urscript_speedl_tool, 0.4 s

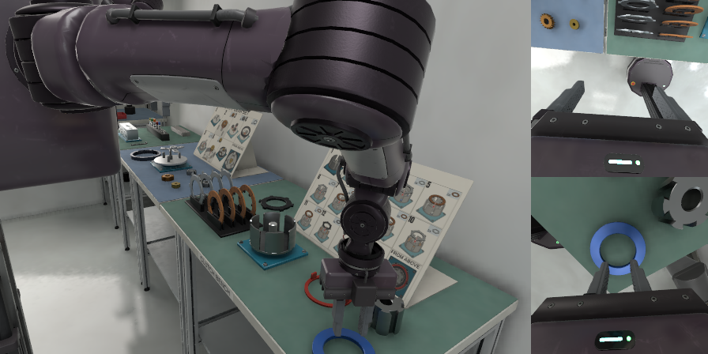R 158 427 467, 0 100 -1, 100 0 4, 33. L -313 162 1048, 0 100 0, 54 0 -84, 110. Base. Camera 495, 1 33 94, 100 -3 0

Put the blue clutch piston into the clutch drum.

speedl(in_tool([0.003, -0.003, 0.024, 0.00, 0.00, 0.00]), a=5) # right
rq_move(179) # right
speedl(in_tool([0.000, 0.000, 0.000, 0.00, 0.00, 0.00]), a=5) # left
rq_move(0) # left
set_base([0.000, 0.000, 0.000])
